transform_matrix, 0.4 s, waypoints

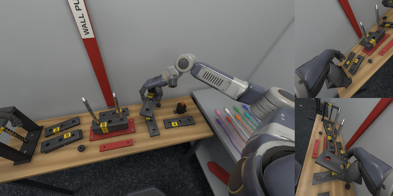R 498 -119 960, -13 11 -99, 51 86 3, 49, tips 15 14 125, 25 77 126, 7 78 125, -10 42 56, -22 42 51. L 372 369 1053, 0 -1 -100, -97 26 0, 67, tips 15 -5 124, 24 -88 126, 6 -88 125, -9 -40 66, -22 -39 60. Base. Head -12 48. Camera 111 -17 1416, 66 -15 -74, -22 -98 0
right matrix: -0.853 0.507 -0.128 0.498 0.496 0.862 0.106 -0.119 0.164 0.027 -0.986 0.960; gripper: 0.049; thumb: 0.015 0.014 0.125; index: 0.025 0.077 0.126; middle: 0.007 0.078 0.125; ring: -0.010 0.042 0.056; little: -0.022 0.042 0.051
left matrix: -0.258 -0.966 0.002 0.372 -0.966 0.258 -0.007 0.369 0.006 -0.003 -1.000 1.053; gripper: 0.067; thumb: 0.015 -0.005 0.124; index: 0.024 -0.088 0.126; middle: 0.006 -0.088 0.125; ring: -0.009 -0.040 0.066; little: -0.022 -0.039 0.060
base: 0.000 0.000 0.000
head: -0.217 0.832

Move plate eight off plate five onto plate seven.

right matrix: -0.963 0.226 -0.149 0.495 0.219 0.974 0.064 -0.124 0.159 0.029 -0.987 0.910; gripper: 0.034; thumb: 0.021 0.054 0.113; index: 0.022 0.057 0.121; middle: 0.006 0.058 0.119; ring: -0.010 0.043 0.055
left matrix: -0.258 -0.966 0.002 0.371 -0.966 0.258 -0.007 0.369 0.007 -0.004 -1.000 1.053; gripper: 0.068; little: -0.021 -0.039 0.059
